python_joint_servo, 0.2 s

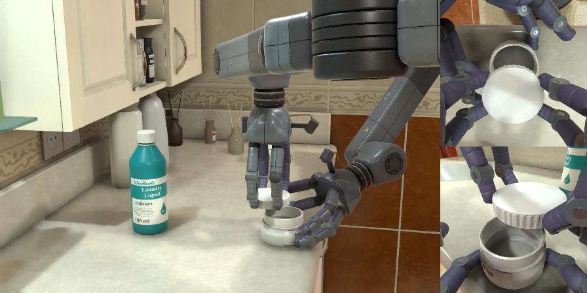R joints 48 93 -101 117 -110 -26 -97, 490 -251 915, 79 50 -35, 54 -84 0, 151, tips 22 -92 172, 22 80 175, -22 48 176, -22 -50 176. L joints 86 -8 -99 61 -89 81 152, 520 -253 975, -1 1 -100, 14 99 0, 62, tips 23 40 175, 22 -42 175, -22 -42 175, -22 41 175. Torso joints 724. Camera 498 814 1340, 11 -96 -24, -99 -11 -1
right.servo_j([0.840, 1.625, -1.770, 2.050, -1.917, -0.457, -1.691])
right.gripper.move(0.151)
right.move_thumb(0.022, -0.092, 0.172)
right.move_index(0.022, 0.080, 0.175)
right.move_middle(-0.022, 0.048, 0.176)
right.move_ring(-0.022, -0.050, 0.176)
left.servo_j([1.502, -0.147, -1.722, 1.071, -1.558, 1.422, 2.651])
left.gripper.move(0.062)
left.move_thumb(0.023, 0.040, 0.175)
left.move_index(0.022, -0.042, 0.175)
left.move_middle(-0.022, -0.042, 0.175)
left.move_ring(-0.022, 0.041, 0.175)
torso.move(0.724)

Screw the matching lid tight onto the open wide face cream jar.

right.servo_j([0.840, 1.624, -1.771, 2.048, -1.916, -0.457, -1.691])
right.move_index(0.022, 0.079, 0.176)
right.move_middle(-0.022, -0.003, 0.159)
right.move_ring(-0.022, 0.002, 0.160)
left.servo_j([1.502, -0.148, -1.722, 1.069, -1.558, 1.422, 2.659])
left.gripper.move(0.047)
left.move_thumb(0.022, 0.007, 0.165)
left.move_index(0.023, 0.006, 0.158)
left.move_middle(-0.021, 0.006, 0.158)
left.move_ring(-0.021, -0.006, 0.158)
